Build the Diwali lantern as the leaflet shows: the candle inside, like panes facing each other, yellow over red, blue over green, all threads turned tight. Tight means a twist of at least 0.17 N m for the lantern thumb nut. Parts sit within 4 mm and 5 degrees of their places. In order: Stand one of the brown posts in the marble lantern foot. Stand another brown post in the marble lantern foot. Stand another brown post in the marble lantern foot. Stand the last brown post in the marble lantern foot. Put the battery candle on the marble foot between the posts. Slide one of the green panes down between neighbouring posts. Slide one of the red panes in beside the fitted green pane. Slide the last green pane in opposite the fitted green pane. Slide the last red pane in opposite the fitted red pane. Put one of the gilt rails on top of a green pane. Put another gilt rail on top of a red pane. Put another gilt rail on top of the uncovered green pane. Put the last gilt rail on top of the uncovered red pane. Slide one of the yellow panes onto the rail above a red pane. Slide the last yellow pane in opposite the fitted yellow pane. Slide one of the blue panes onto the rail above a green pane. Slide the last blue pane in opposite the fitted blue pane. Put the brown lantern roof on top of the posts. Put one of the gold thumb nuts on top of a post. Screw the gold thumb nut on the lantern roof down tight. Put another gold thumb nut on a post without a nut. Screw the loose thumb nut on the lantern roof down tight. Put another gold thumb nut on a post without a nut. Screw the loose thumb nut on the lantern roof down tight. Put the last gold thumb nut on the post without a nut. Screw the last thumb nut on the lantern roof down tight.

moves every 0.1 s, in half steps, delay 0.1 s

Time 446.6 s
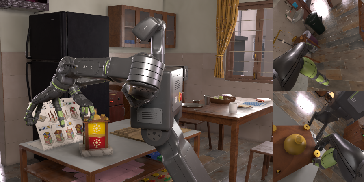C507 R431594671499600500585501447031t515524624i524570625m506570625r490540566l479540559e478536700 L422566519500600500595500469096t515512623i521394624m504394625r487393622l472396602e505518465

R502498501500514500500t500504500i500499500m500499500
R502498501500522500500t500503500i500497500m500497500
R504500501500532500500t500501500i500499500m500499500
R504500501500556500500t501507498i499495499m500495499r500500499l500500499e535498530
R503498502499582502500t501513497i499493499m500493498r500500497l500500497
